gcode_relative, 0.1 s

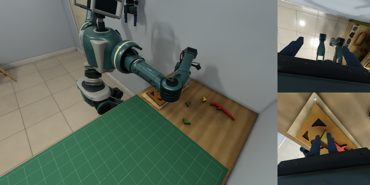R 296 -427 61, -3 8 -100, -53 -84 -5, 19. L 394 184 270, 0 0 -100, 0 -100 0, 110. Base. Camera -340 -719 578, 50 52 -70, 74 -67 4

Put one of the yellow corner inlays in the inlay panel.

T1 G91 G1 X9.4 Y16.1 Z-1.5 A0.2 B0.6 C-4.4 S16.4
